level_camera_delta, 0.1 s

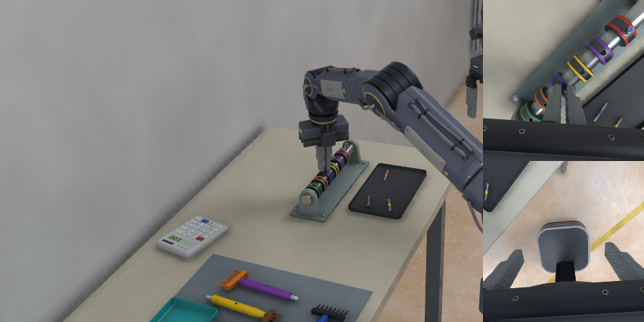R 498 782 1645, 0 100 0, 92 0 38, 110. L 119 943 1726, -2 100 7, 98 0 21, 6. Camera 1032, -4 47 88, 100 9 0

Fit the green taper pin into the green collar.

R500500500500500500500 L501487500500500500494
